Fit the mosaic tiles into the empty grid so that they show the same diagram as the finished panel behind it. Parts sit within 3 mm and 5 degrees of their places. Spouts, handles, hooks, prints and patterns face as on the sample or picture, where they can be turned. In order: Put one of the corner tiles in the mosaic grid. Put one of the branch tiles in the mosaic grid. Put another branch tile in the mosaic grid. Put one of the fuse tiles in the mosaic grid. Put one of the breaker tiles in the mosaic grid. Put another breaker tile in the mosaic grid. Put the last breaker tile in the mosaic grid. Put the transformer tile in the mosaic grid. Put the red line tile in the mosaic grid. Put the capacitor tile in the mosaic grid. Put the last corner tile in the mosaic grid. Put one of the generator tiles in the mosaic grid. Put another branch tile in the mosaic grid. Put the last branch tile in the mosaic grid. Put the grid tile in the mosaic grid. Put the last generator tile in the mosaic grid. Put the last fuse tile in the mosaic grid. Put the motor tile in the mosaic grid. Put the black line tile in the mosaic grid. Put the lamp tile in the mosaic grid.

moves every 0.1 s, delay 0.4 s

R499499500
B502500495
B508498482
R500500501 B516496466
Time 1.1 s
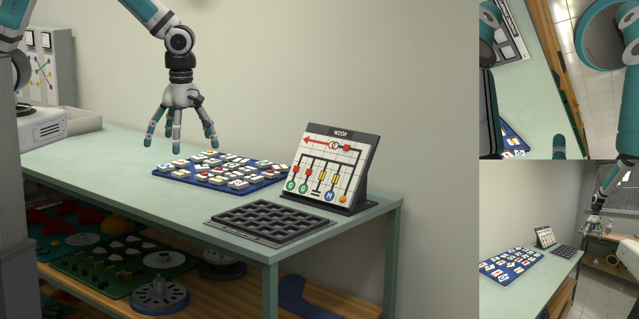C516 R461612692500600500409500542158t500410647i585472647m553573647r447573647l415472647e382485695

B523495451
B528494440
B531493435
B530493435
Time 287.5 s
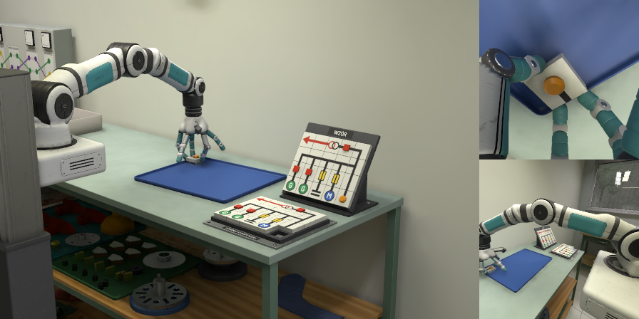C516 R457672871500600500425500567047t500464648i612463629m517524647r484524647l390464630e412573786

R500480497
R503466491501501500500
R506458482501502500500
R511462468500505500500
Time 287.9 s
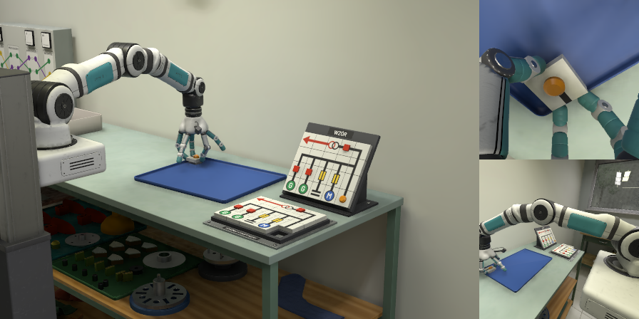C516 R457672870500600500425500567047t500465647i612463629m517524646r484524646l389464630e412573786

R515475455500508500500
R517487449500511500500
R518493447500513500500
R518498446500513500500
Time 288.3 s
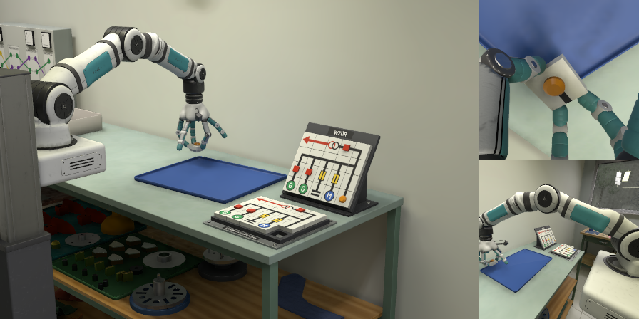C516 R459657865500600501427500568047t500465647i612463629m517524646r484524646l389464630e412561782

R519499446500514499500
R519499446500514499500
R518498446500514500500
R518499446500514500500
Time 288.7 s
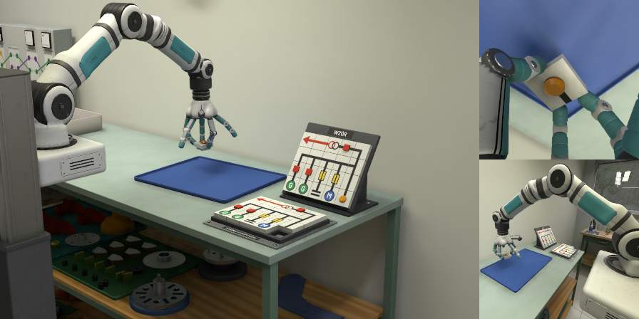C516 R467652844501600501440499580047t500465647i612463629m517524646r484524646l389464630e414543771

R519499446500515500500
R519499446500515500500
R519499447501514500500
R518499447501514500500
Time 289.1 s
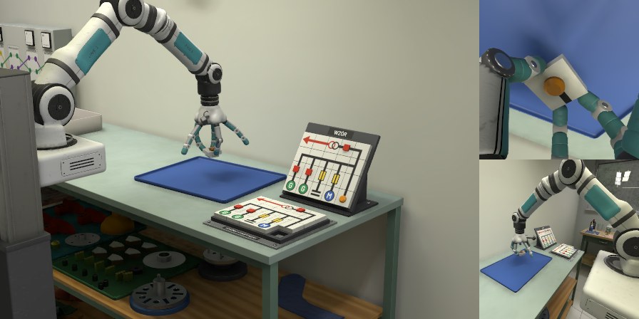C516 R475652820501600502458499591047t500465647i612463629m517524646r484524646l389464630e416533759

R518499446500514500500
R518499446500514500500
R519499447500514499500
R518499447500514500500
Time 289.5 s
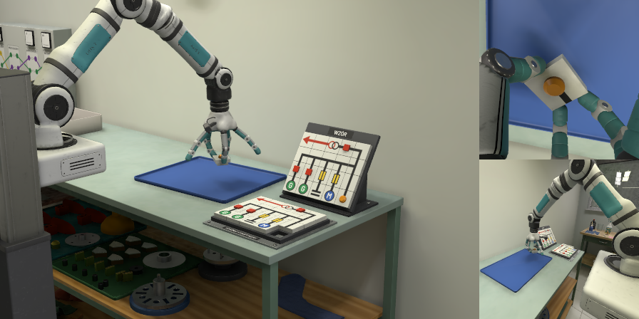C516 R484652798502600503479497598047t500465647i612463629m517524646r484524646l389464630e419527748

R518499447500514500500
R519499447500515500500
R518500447501515500500
R518500446501514500500
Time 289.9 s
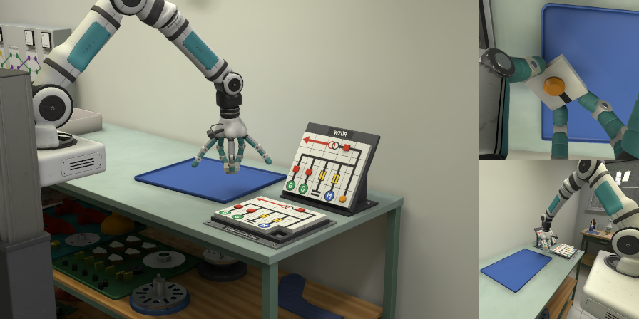C516 R492652774503600503501497600047t500465647i612463629m517524646r484524646l389464630e421524738

R518499446500514500500
R518499447500514500500
R517499447500514499500
R518499447500514499500
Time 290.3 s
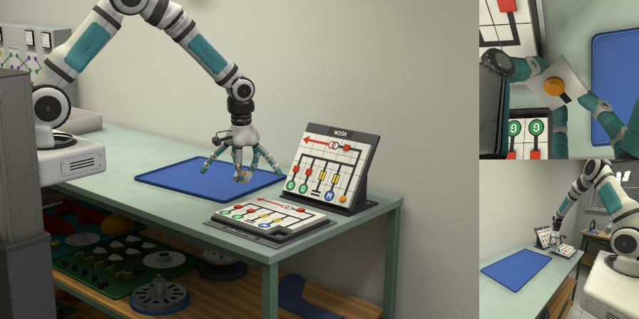C516 R501653751503600504523495597047t500465647i612463629m517524646r484524646l389464630e425523727

R518499448501514500500
R518499448501515500500
R517500447501514500500
R517503447500513500500
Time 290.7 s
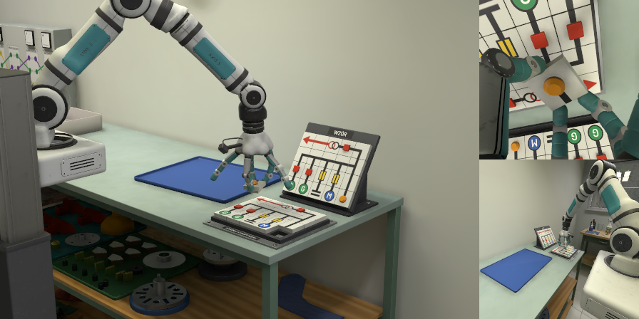C516 R509652728504600504543494590047t500465647i612463629m517524646r484524646l389464630e428524718

R517508449500511500500
R514519457500508500500
R511528466500505500500
R506528481
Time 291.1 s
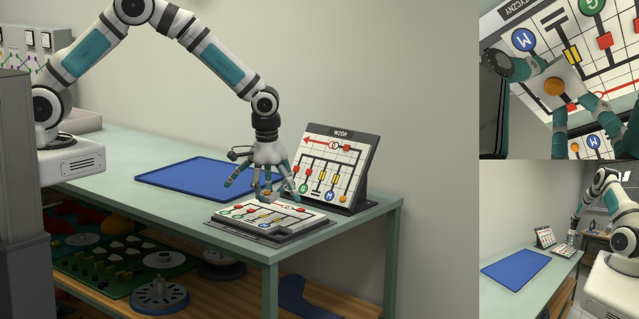C516 R517653705504600506561493579047t500465647i612463629m517524646r484524646l389464630e433528707

R501521494500501499500
R499510501
R498502501
hold
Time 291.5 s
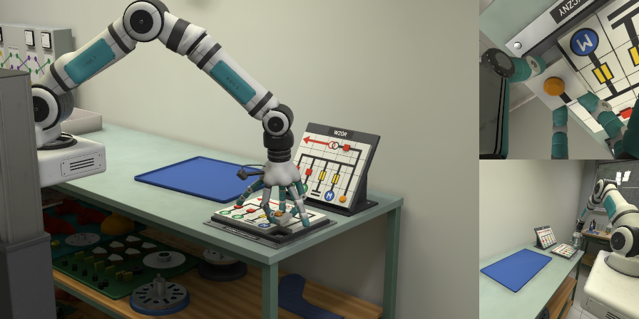C516 R524662688504600506570493572047t500465647i612463629m517524646r484524646l389464630e440537699

hold
hold
hold
R498498501
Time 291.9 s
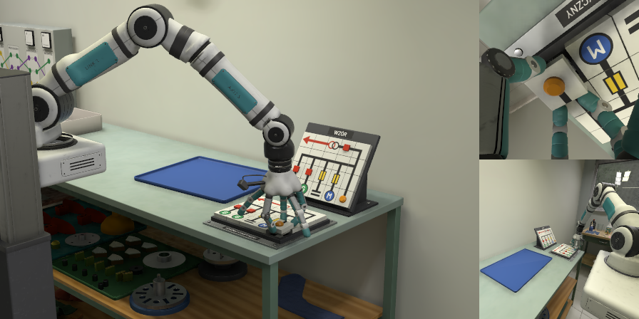C516 R524667688505600506570493571047t500465647i612463629m517524646r484524646l389464630e442540697

R497498502
hold
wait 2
R497499499498500501500
R496500499496500502500
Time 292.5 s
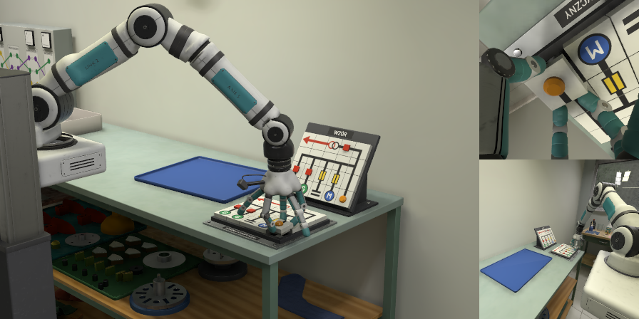C516 R524667688505600506570493571047t500465647i612463629m517524646r484524646l389464630e442540698

R497502500
R498504500499500501500
hold
hold
Rt500505499m503504501r494504501
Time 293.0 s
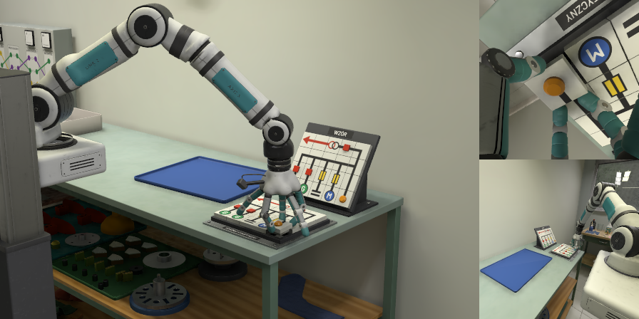C516 R523667688503600503570496571047t500465647i612463629m517524646r484524646l389464630e442540698

Rt500507498m505506501r492506501
Rm504504501r493504501
Rt500501500m500499500r501498500
Rt500497500m498496499r505496499
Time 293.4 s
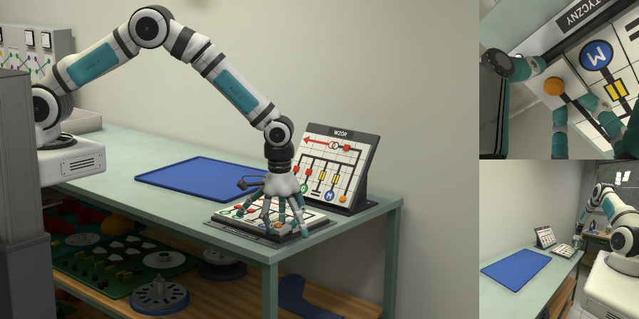C516 R523668688502600502570497572047t500465647i612463629m517524646r484524646l389464630e443541699

Rt500496500
Rt500497500m499498499r503498499
R498500500t500498500
Rt500497500m502502500r499502500
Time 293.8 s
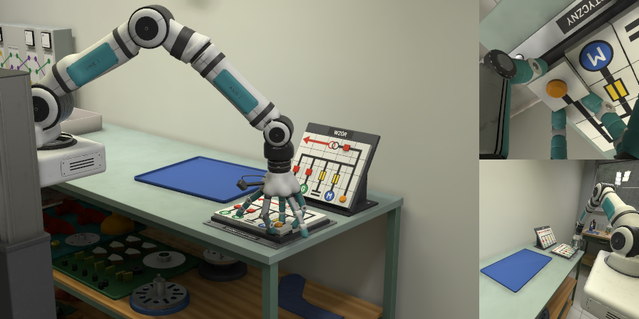C516 R523668688502600502570497571053t500467647i612463629m520529647r479528647l389464630e443541698

Rt500494500m505506501r495507500l499500500
Rt500496500i501500500m506507501r493508501
Rt500499500i500500501m506507501r493508501
Rt500502500i500500501m505506501r494506501l499500500
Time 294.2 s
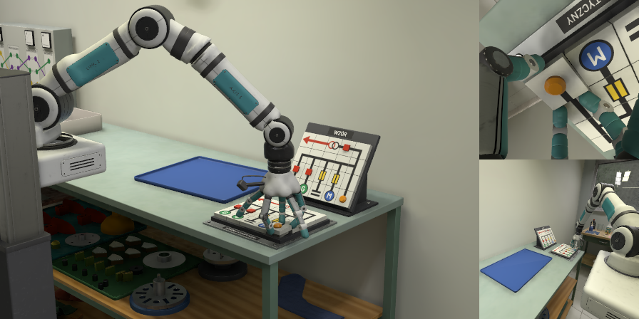C516 R523668688503600502570497571051t500462647i612463629m518526646r482526646l389464630e443541698

Rm504505501
hold
hold
R499491500r499500500
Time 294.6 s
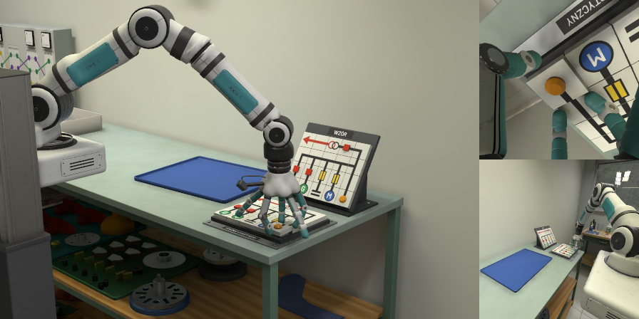C516 R522668688502600502570497572065t500458647i613463629m523532646r476533646l388464629e443541698

R499484500
R499487500m499499500r502498500
R498495500m498498500r503497500
Rm498497500
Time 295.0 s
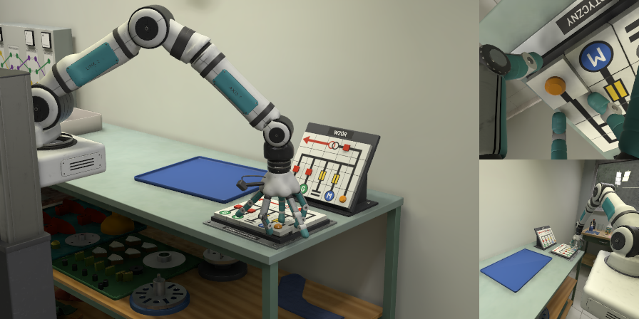C516 R522668688502600502570497572069t500460647i613463629m525534646r474536647l387463629e443541698

hold
R499498500t500503500r501499500
R499497500t500507500m497496500r503496500
R498495500t500509500m495494500r504494500
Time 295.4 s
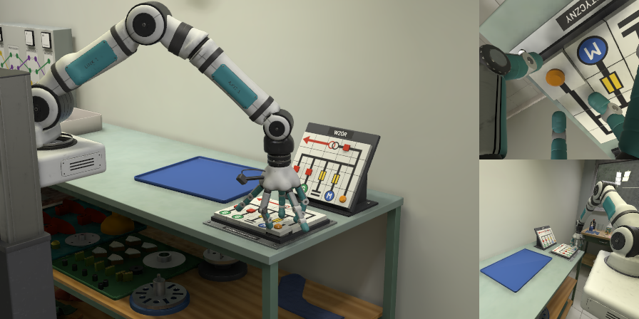C516 R522664688502600502570497572067t500460647i613463629m525534647r475534647l387463629e442539699

R498496500499500501500t500510500m494492500r506492500
R498497500498501502500t500511500m493491500r507491500
R499499501t500506500m493491500r507490500
R499501501t500505500m497495500r503495500
R498501500t500503499m497496499r503496499
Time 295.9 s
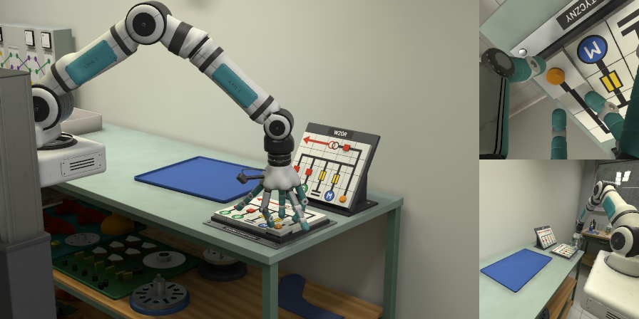C516 R522663688502600502570497572056t500466647i613463629m522530647r478530647l387463629e441538699

R498501500t500508497m497495498r503496498l501500501
R498501500t500501500m499498500r501498500l501500500
R498501500
R498502500t500497501l499500499
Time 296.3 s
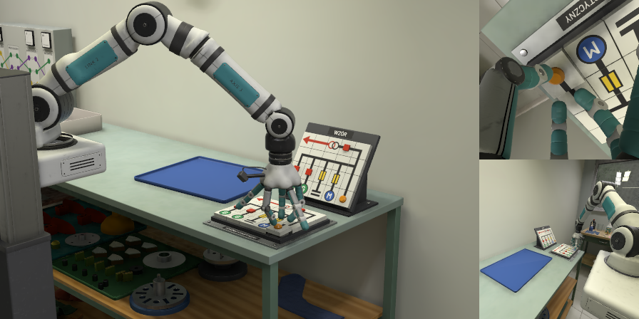C516 R522663688500600500571500571033t500476647i613463629m515520647r485520647l387463629e442539699

R499503500l498499498
R499505500
R499508500l496499496
R498512500
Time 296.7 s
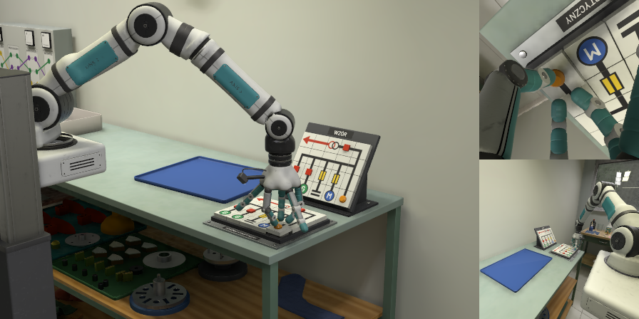C516 R522664688500600500570500571027t500479646i613463629m513518647r487518646l390464632e442539699

R498516500
R498513500
R498512500m500501500r500501500
hold
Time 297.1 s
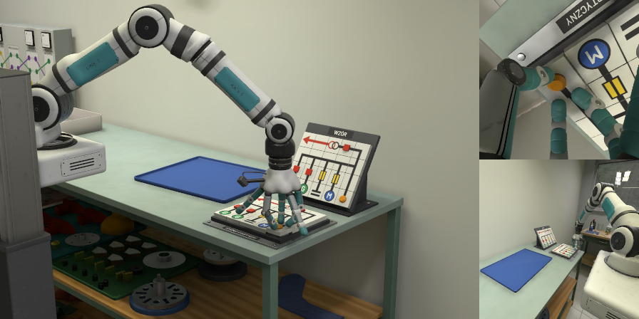C516 R522667688500600500571500571028t500478646i613463629m513518647r487518647l390464632e443541699

Rr501500500l498499498
Rt500501500m499499500r501499500l497499497
R498504501t500497500m501502500r499502500
R498494502t500489501m506509501r493509501
R494477507t500483501m510513501r490513501
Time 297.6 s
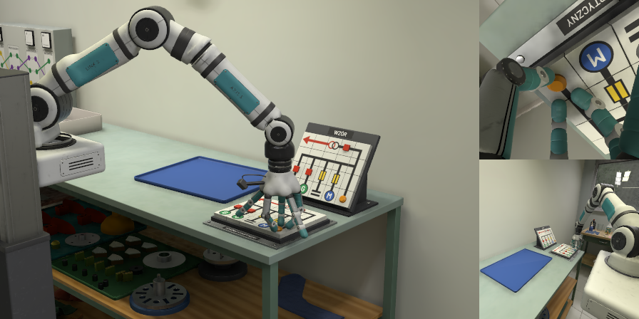C516 R522668687501600500571500571027t500479645i613463629m513517646r487518646l390464631e444542699

R489463515m509512501r491512501
R480468528500499500500
R473481539r498503500
R470492544500499500500
R469497545500499500500
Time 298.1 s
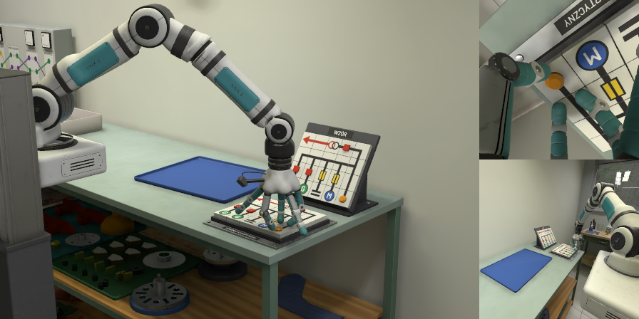C516 R522665689500600500571500571044t500469646i613463629m517524646r483524646l389464631e442539700

R469498545
R469499545500498500500
R469499545
R469499545501499501500
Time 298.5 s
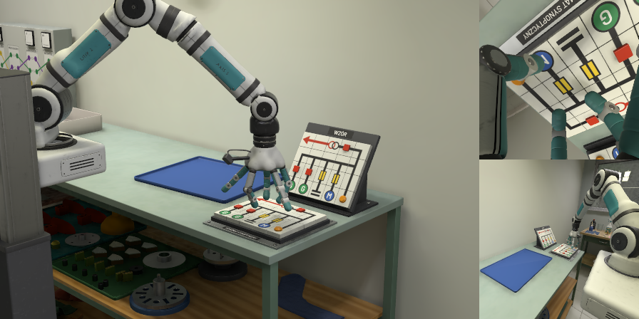C516 R511655704501600500570500572060t500462646i613463629m523531647r478531647l389464631e433528707

R470499545501499501500
R469500545501498500500
R469500544
R469499544500499500500
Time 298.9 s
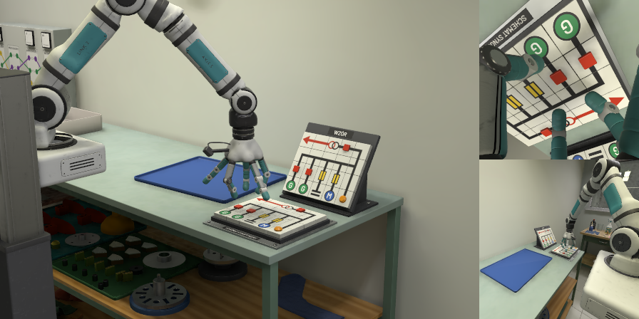C516 R498655724501600499568500573060t500462646i613463629m523531647r478531646l389464631e425521716

R470499545500498501500
R470499545
R470500544501499500500
R470500544501499500500
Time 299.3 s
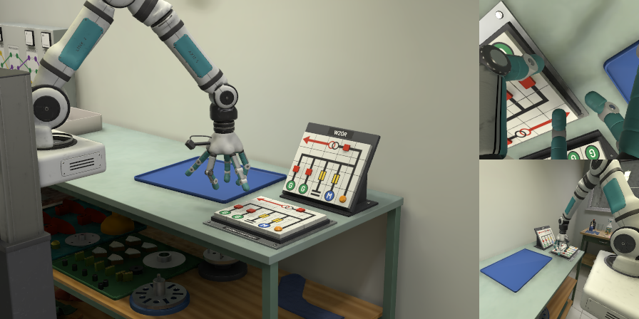C516 R485655744501600500567500574060t500462646i613463629m523531647r478531646l389464631e418518724

R470500544501498501500
R470502544
R471507543501499500500
R473515540
